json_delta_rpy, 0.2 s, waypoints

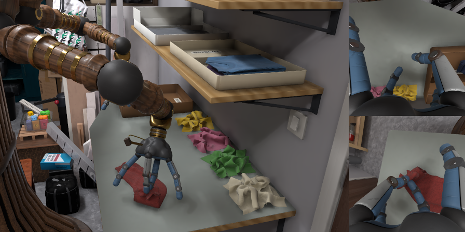R 507 -356 861, -28 -50 -82, 39 72 -57, 0, tips 0 -3 178, 116 0 177, 0 15 176, -115 0 177. L 479 261 944, 0 0 -100, -71 71 0, 44, tips 0 31 179, 145 0 159, 0 -32 179, -146 0 157. Camera 379 -1275 1552, 21 89 -41, 98 -22 3

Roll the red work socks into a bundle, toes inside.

{"right": {"position": {"x": 5.3, "y": 9.1, "z": -6.8}, "rotation": {"roll": -4.4, "pitch": 1.9, "yaw": 0.4}, "thumb": {"thumb_x": 0.0, "thumb_y": 27.1, "thumb_z": -21.1}, "index": {"index_x": 0.2, "index_y": 0.0, "index_z": -0.6}, "middle": {"middle_x": 0.0, "middle_y": -35.7, "middle_z": -26.5}, "ring": {"ring_x": 0.1, "ring_y": 0.0, "ring_z": 0.1}}, "left": {"position": {"x": 0.1, "y": -0.1, "z": -0.2}, "index": {"index_x": 2.0, "index_y": 0.0, "index_z": -1.7}, "middle": {"middle_x": 0.0, "middle_y": -0.4, "middle_z": -0.2}, "ring": {"ring_x": -0.6, "ring_y": 0.0, "ring_z": 0.3}}}
